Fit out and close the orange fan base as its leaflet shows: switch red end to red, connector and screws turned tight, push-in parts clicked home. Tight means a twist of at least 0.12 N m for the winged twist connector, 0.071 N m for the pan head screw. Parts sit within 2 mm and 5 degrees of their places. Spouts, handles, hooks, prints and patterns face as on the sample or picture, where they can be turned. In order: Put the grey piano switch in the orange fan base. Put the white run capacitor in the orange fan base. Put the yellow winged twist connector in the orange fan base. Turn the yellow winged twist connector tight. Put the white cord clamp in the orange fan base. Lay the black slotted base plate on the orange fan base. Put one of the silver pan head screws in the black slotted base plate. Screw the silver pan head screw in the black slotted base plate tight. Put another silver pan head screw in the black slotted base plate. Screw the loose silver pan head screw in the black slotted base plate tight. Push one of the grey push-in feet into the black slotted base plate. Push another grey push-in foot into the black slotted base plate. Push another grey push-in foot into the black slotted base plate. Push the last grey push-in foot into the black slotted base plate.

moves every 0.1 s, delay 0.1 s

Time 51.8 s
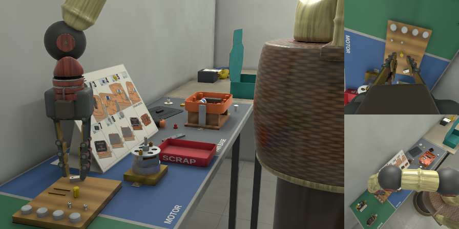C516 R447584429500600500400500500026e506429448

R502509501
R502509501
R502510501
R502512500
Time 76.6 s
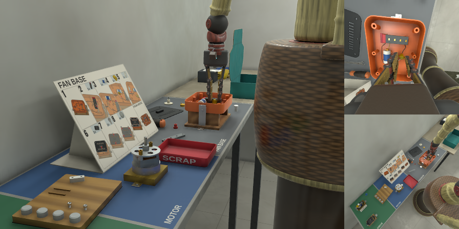C516 R543576589500600499600500498022e562410553

R500498499500445500500
R500498499500445500500
R500498499500445500500
R500498499500446500500
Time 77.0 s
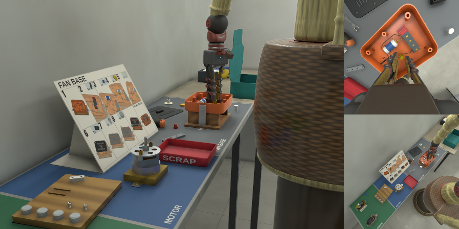C516 R543576589501600499571500570022e562411553

R500498499500446500500
R500499498500445501500
R500499498500445501500
R501498499500445500500
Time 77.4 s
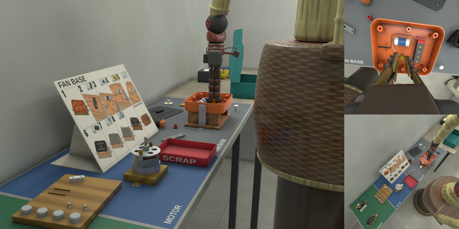C516 R542577589500600499499501600022e562411553

R501498499501445500500
R500498499501446500500
R500498498500446500500
R500498499500445500500
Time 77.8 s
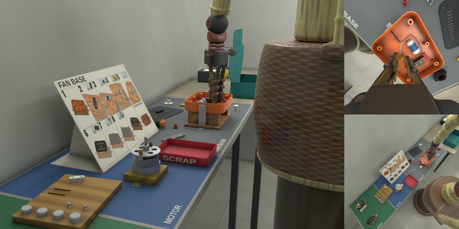C516 R543577589501600499435501576022e562411553

R501499499500445500500
R501499499500446500500
R500501499500453500500
R500506498500466500500
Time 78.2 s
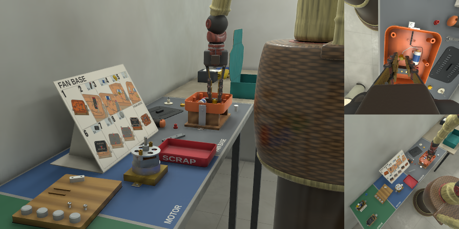C516 R543577589501600499400501498022e562411553

R500509498500481500500
R501507499500492501500
R501503499
hold
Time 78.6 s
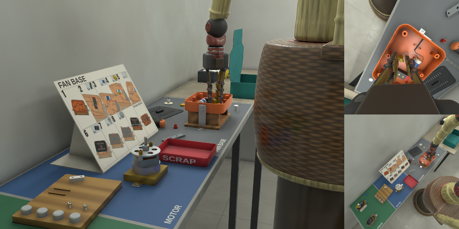C516 R542580589500600499404500473022e561414555

hold
hold
hold
R500499499500500500486
Re494499506
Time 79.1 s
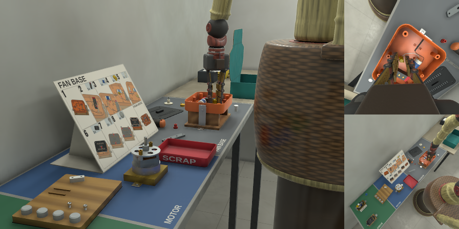C516 R542580589500600499404500473022e561414555

hold
hold
hold
hold
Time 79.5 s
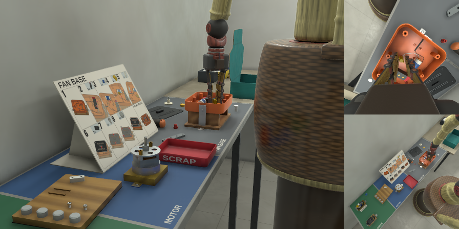C516 R543581589500600499404500473017e561414556

hold
hold
hold
R500497499501500500495
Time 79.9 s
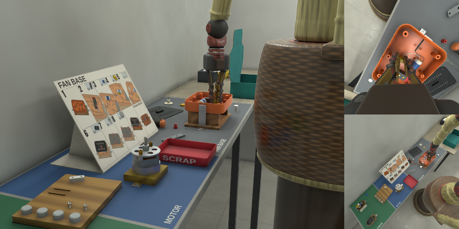C516 R543581589500600499404500473011e561414555

R500497499501507500500
R500497499500520500500
R500497499500534500500
R500497499500546500500
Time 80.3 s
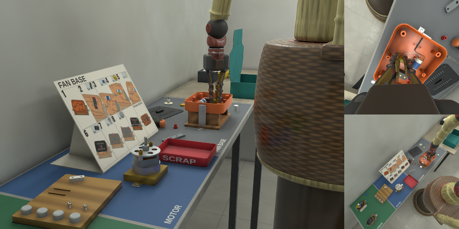C516 R543581589501600499400501492011e561414555

R500497499500552500500
R501497499500554500500
R501497499500555500500
R501497499500555500500
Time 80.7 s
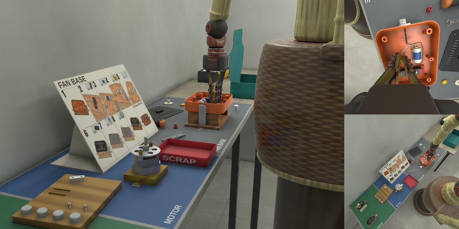C516 R542581589500600499422501562011e561414555

R501497498500555500500
R501497498500555500500
R501497498500554499500
R501497497500554499500
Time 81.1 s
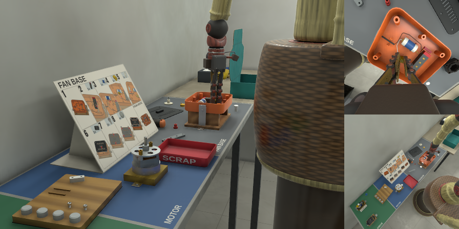C516 R542581590500600499490501600011e561414555

R501497497500555500500
R501497497500555500500
R501497497500555500500
R501497497500554500500
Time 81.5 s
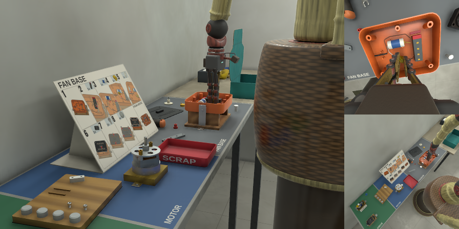C516 R542581590500600500564500577011e561414555

R501497497500554500500
R501497497500555500500
R500497496500550500500
R500497497500542500500
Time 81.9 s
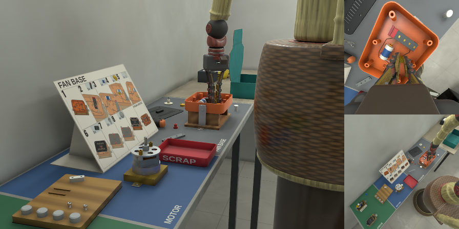C516 R543581590501600500600499508011e561414555

R500497497499528500500
R500497497499514501500
R500498497500505500500
Re497500505
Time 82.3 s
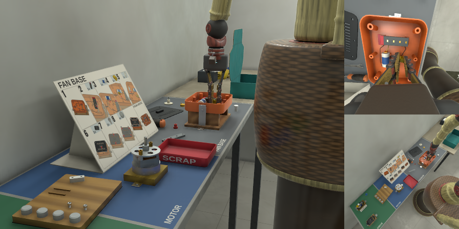C516 R543581590500600499597500476012e561414555

hold
hold
hold
R500498497500501501513
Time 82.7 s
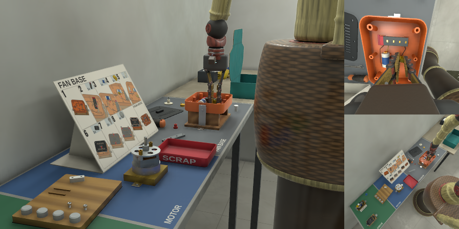C516 R543581590501600499597499476012e560414556

hold
R500498497500501500500
hold
hold
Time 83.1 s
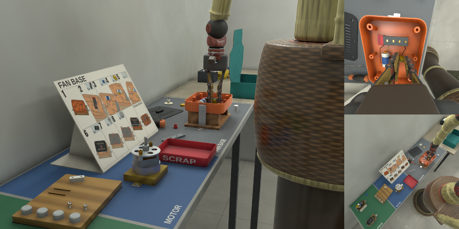C516 R542581589501600499597499475022e560413555

hold
R502496499
R501490499
R500482498
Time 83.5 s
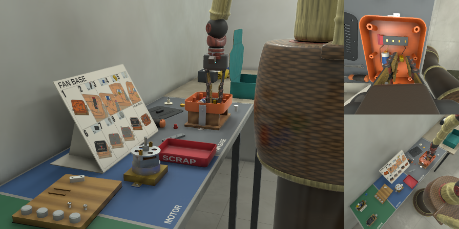C516 R543579589501600499597499475025e561412555

R499473497500499500500
R496466492500496500500
R491463484500491500500
R485469475500487500500
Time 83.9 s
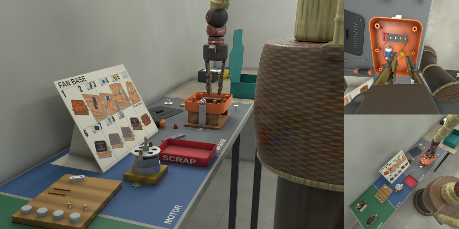C516 R541567586500600500598499481025e563402548

R480479468500485500500
R476490460499483500500
R472496455499482500500
R470498452499482500500
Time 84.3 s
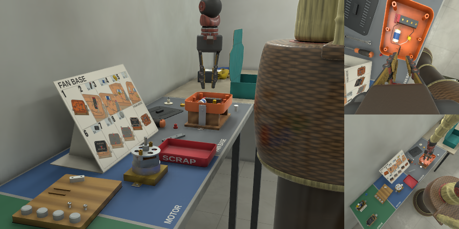C516 R531561571501600500600499505025e557396537

R470498450500482500500
R470499449500482501500
R470499449499483501500
R470499450499483501500
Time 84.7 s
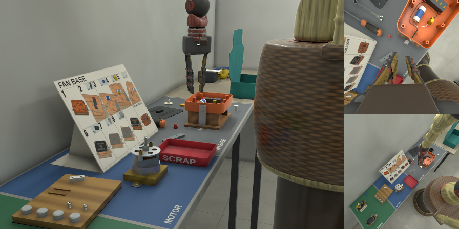C516 R519561550501600500595499530025e548394525

R469499451499482501500
R470499450499482501500
R470499450499483500500
R470499450499482500500
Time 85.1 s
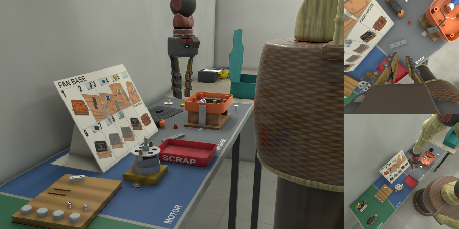C516 R506561529501600501585499553025e540394511

R469499451499482501500
R470499452499481501500
R470499453499481501500
R470499455498480501500
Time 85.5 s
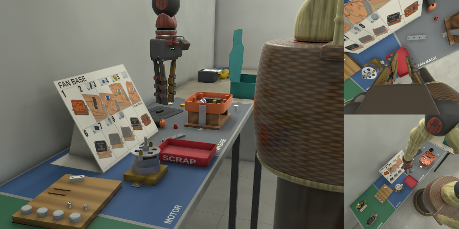C516 R494561508501600501567498574025e533395497

R471499457498480501500
R471498459499481501500
R471499459499484501500
R468498458499486500500
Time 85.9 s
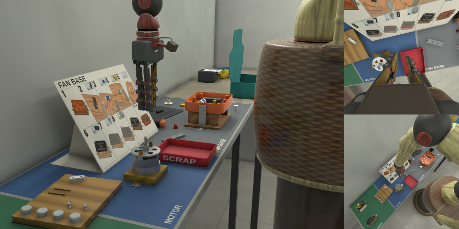C516 R481561490500600501545499589025e527397486

R466499457499487500500
R463498457499486501500
R462499459499485501500
R460500461499484501500
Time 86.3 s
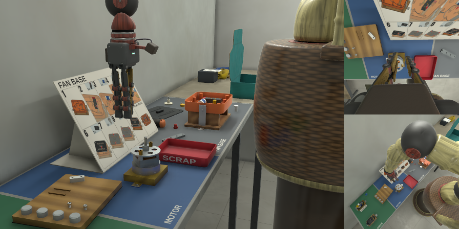C516 R466561472501600501526499597025e521402475

R461504462499483501500
R463511465499482501500
R468520470499482500500
R474528476499483501500
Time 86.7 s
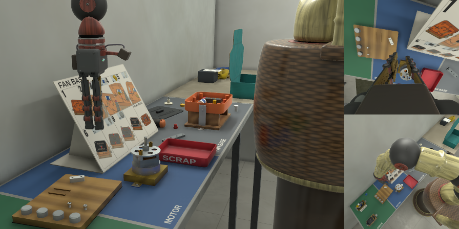C516 R450566457501600500500500600025e513413466

R480535481499483501500
R486536486499485501500
R490535489500487501500
R493528493500490502500
